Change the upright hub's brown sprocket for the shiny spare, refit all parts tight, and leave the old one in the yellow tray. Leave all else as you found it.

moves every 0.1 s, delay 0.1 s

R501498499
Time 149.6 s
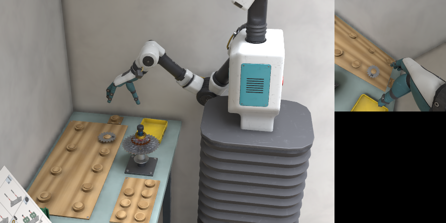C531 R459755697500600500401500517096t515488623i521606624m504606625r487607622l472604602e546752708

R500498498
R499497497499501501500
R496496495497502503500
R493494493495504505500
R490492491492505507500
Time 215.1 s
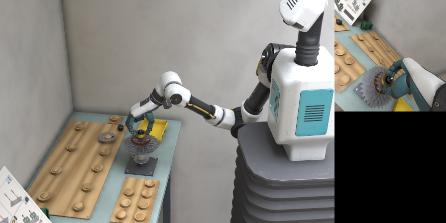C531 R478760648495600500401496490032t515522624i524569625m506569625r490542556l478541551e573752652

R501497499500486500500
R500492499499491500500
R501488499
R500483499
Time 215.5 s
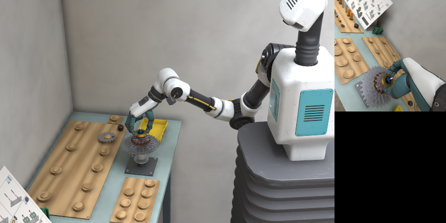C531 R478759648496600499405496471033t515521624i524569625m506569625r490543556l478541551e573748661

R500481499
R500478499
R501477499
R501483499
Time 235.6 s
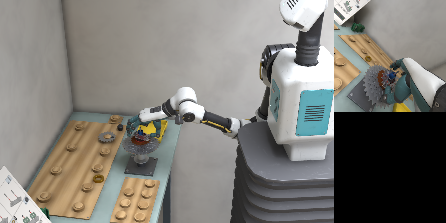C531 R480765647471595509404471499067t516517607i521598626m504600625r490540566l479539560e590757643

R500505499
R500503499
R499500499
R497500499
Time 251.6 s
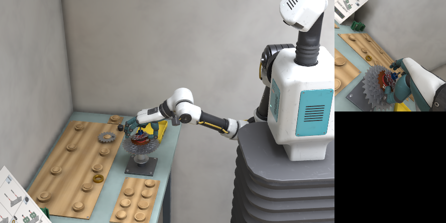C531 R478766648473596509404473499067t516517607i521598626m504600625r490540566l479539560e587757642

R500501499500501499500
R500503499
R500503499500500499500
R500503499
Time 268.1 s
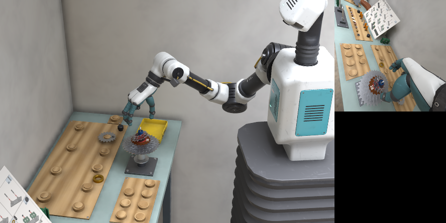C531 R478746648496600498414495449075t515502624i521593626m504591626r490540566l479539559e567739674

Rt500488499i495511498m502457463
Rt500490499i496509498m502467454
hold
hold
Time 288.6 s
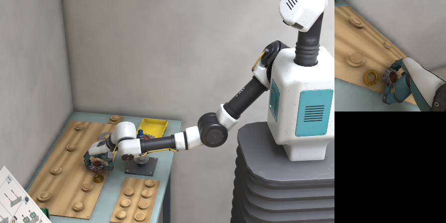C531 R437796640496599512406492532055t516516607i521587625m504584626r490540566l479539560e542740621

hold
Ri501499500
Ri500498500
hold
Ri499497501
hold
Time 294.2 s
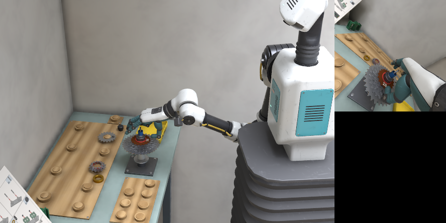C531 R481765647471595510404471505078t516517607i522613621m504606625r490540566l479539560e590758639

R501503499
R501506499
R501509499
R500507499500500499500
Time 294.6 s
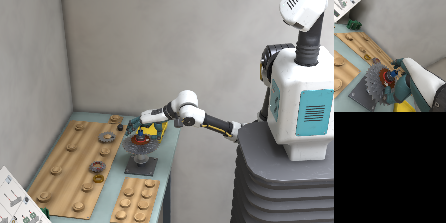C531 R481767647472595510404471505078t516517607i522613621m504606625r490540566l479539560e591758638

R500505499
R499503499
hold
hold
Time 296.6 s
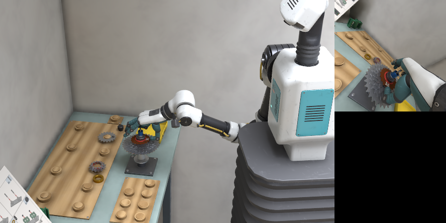C531 R480767647474596510404474505079t516515607i522613621m504606625r490540566l479539560e588758639

hold
hold
hold
Ri499492503m500492500
Ri500489504m500487500
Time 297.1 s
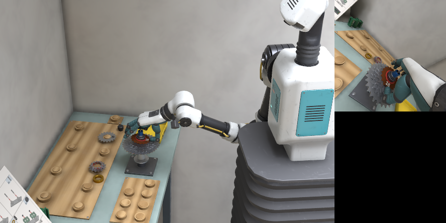C531 R480768647475596510403475505079t516515607i522613621m504606625r490540566l479539560e588758638

Ri500490503
Ri500493502
Ri500495501m500496500
Ri500495500m500494500
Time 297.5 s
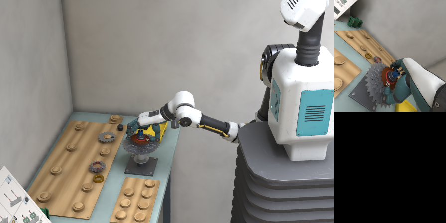C531 R480768647475596510403475505068t516515607i521600626m504596625r490540566l479539560e588758638

Rm500492500
Rm500491500
Ri499497500m501490500
Rm501490500
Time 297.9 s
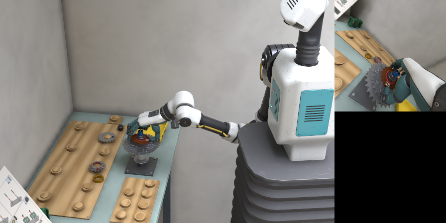C531 R479768647475596510403475505066t517514608i521596625m504593625r490540566l479539560e588758638

hold
hold
R499497499500501497500
R499495499500501493500
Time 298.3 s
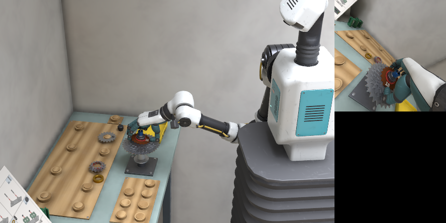C531 R479769648475596510403475505065t517514608i521596625m504592626r490540566l479539560e588758638

R499494498500501488500
R499493498501501486500
R499493498501501486500
R499494499501501489500i501501501m499510499
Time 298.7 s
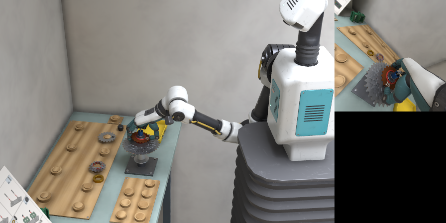C531 R480767647493599511401492507062t517515608i521595625m504587625r490540566l479539560e577757636

Rm499515498
Ri501501501m499519497
Ri500499500m500505500
Ri500497500m500495501
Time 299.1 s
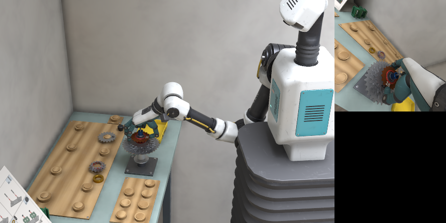C531 R480766647498599511400497507071t517515608i522598626m503604623r490540566l479539560e574756636

Ri499497499m501490502
R500496499
R500492499500500499500
R500487499
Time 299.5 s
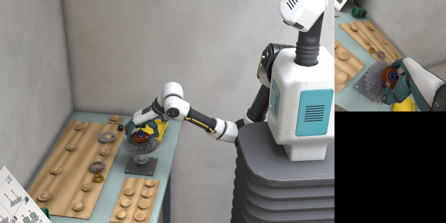C531 R480766647498599511400497507065t516515608i521596625m504595625r490540566l479539560e574756636

R500485499
R501481499
R501477499
R501473499
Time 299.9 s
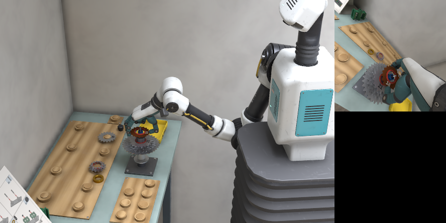C531 R480760647499599511400498507065t516516607i521597625m504595625r490540566l479539560e571755636

R500474499
R500480499
R501489499
hold
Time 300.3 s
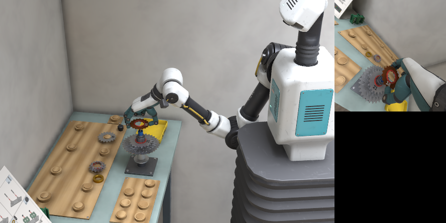C531 R479752647499599511400498507065t516516607i521597625m504595625r490540566l479539560e565753636

R501498499
hold
R501498500501501500500
R502498508500503500500
R503497518500507500500
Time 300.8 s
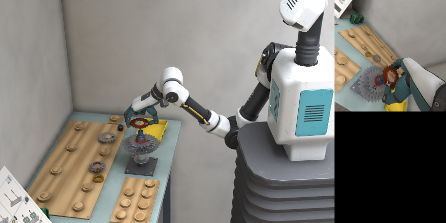C531 R480752648499599512400498508065t516516607i521597625m504595625r490540566l479539560e565753636

R505496532500511500500
R506496542500515500500
R508498552500518500500
R508502557500520500500
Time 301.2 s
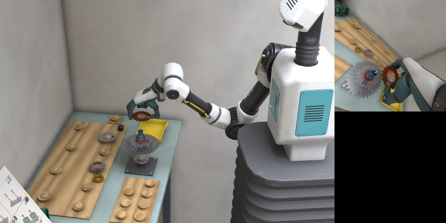C531 R481751661501599511403498523065t516516607i521597625m504595625r490540566l479539560e567751649

R508509559501520500500
R508517557501518500500
R507524554500516500500
R507528552500515500500
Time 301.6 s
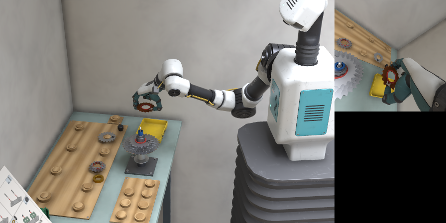C531 R485758686504599511413499549065t516516607i521597624m504595625r490540566l479539560e578741676

R506533546500514501500
R505539538501512501500
R503543525501508500500
R502546515501504500500
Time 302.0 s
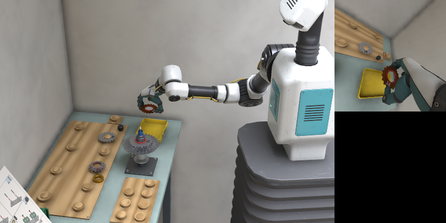C531 R486770700505599510421498561065t516516607i521597624m504595625r490540566l479539560e583737681

R501548506500502500500
R501548501
R501541498502500502500
R501532498504499504500
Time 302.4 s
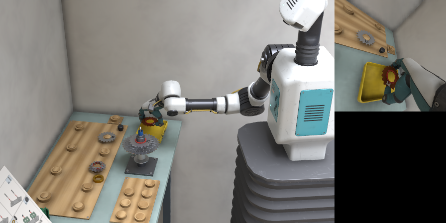C531 R487788703506599509423499563065t516516607i521597624m504595625r490540566l479539560e583743674

R501521499505499506500
R501514499506499508500
R502508499507499508500
R503512499506499507500i501500501m500499500
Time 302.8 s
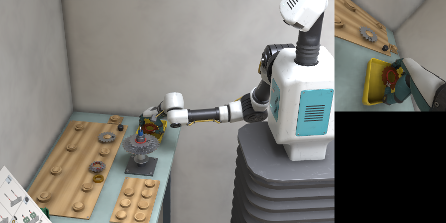C531 R486794703497598517422487562065t515515607i520595625m504595625r490540566l479539560e587747669

Ri502499502
R498500501500500500500i502498502
R499501501i504500501
hold
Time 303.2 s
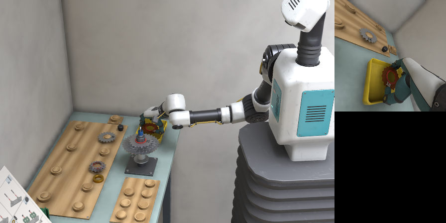C531 R486794703497599517422487562065t516515608i522596626m504594625r490540566l479539560e587747669

hold
R501500498i499499499
Ri497502498
Ri495503497
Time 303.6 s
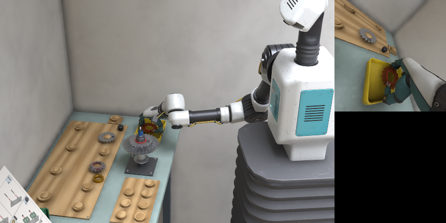C531 R486794703496598518422486561065t516516607i523597626m504594625r490540566l479539560e587747669

R502504499i495500498
R503507499502500502500i496498500
R504511498503500503500i500497502
R505514498503500503500i503498502m500499500
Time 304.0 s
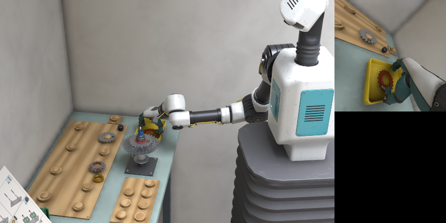C531 R486794703495598519422484561064t515517607i517597624m504594625r490540566l479539560e587747668

R505515499502500503500
hold
Ri501500500
hold
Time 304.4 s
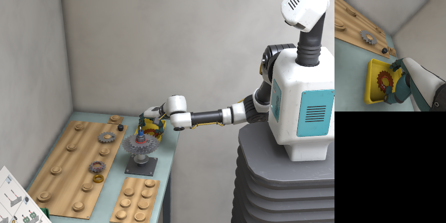C531 R486794702493598520422482560061t513518606i521596625m504593625r490540566l479539560e588748668

hold
Ri500500501m500512500
hold
R505515501502501502500i500501501
Ri500503500
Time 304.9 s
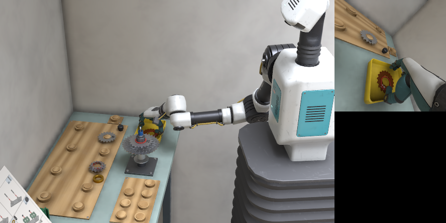C531 R486794702493598519422483560067t513518606i521596626m504604626r490540566l479539560e588747668

Ri500505500
Ri500506499
Ri500508498
Ri501512496
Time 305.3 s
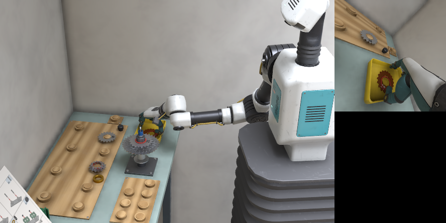C531 R486794702494598519422483560068t513518606i521598627m504605625r490540566l479539560e588747668

Ri501516494
Ri502519492
R504515502i502520492
Ri502520491
hold
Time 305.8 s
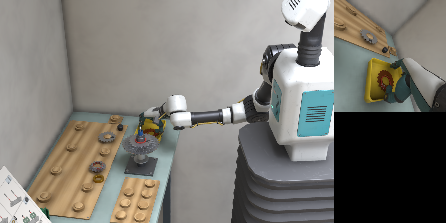C531 R486794702494598519422484560068t514520606i521602625m504605625r490540566l479539560e588747668

R504515502
R506515500
R506511500501501502500
R506505501498501502500
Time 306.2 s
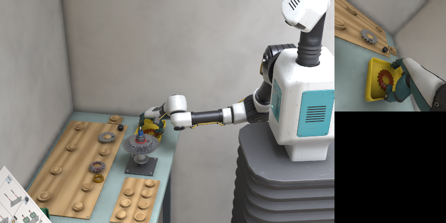C531 R487794701495598518422484560068t514523605i521606623m504605625r490540566l479539560e588747668

R504497502496501501500
R502489502495501500500i500490504
R500485500496501500500i500491504
Ri499491504
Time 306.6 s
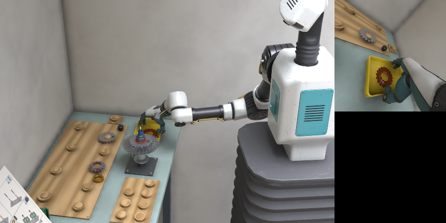C531 R488793702496599512423490562075t516517607i522609623m504605625r490540566l479539560e590746672

Ri500497501
Ri500500501
hold
hold
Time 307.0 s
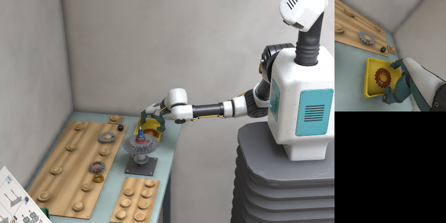C531 R488791702496599511423490563072t516517607i521603625m504605625r490540566l479539560e590744674

R500499500499500499500
R499499500i500501500
hold
hold
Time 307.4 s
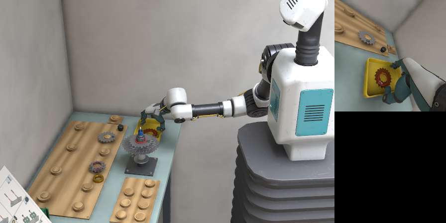C531 R488791702497599510423491563072t516517607i521603625m504605625r490540566l479539560e589744674

hold
R500499499499504500500i494494500m500474496
R499499500498509499500i494486499m501441467
R498499500497515499500i495486496m502444449
R497499499497518499500i498488490
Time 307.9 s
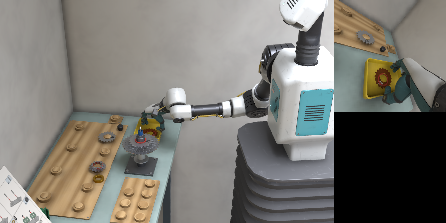C531 R488791702498600508427493568044t516517607i516592625m505560609r490540566l479539560e586745672

R497500499496520500500i500488483
R497499499496520500500t501507499i501488498r500500499l500500499
R498499500496520500500t500499500i500502501
R498500500497519500500t500502500i500499499
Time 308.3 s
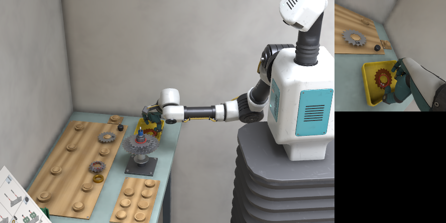C531 R487791702499600504445496583028t516518607i516578612m506544575r490540566l479539560e581747668

R499501500497515500500t500509498i502487491m500500497r500501498l500500498
R499502499498510500500t500498500i500500494m500499500r500500501l500500501
R500502499499505500500t500499500i500503500m500500501r500500501l500500501
R500503499t500494501i500506498
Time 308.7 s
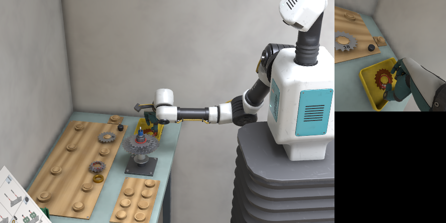C531 R486792702500600500463500593018t516524606i517571610m506544573r490540565l478539558e575748664

R500503500500501500500t500496500i500501497
R501503499
R500503499t500498500
R501503499
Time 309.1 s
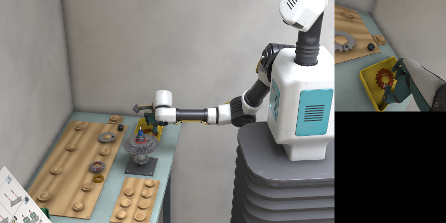C531 R486794702500600499465500594028t516517607i516577608m506544575r490540566l478539560e574748663

hold
R501500499
hold
hold
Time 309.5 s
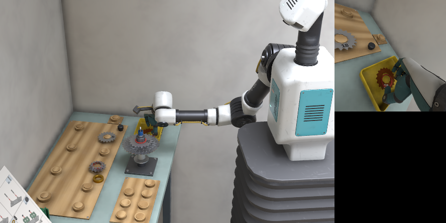C531 R486795702500600500465500594029t516517607i516577607m506544575r490540566l478539560e574748663

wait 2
R500500499
R501502499
R501504499
R501504499
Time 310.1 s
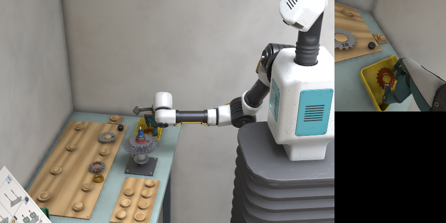C531 R486796702500600500465500594029t516517607i516577607m506544575r490540566l478539560e574748662

R500504499
R500504500
R501504500
R501503499
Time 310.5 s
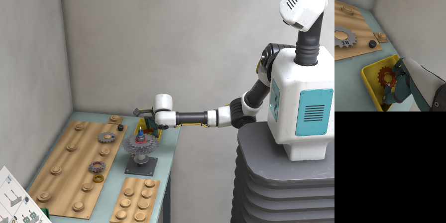C531 R486798702500600499465501594029t516517607i516577607m506544575r490540566l478539560e574749662

R501503499
R501503499
hold
hold
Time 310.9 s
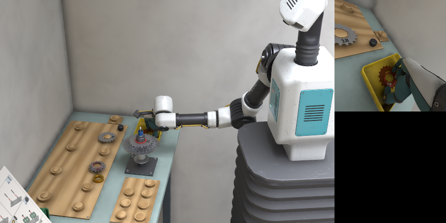C531 R486800702500600500465500594029t516517607i516577607m506544575r490540566l478539560e574749661

Rt500505500i500495501
hold
hold
Rt501503500i501495500
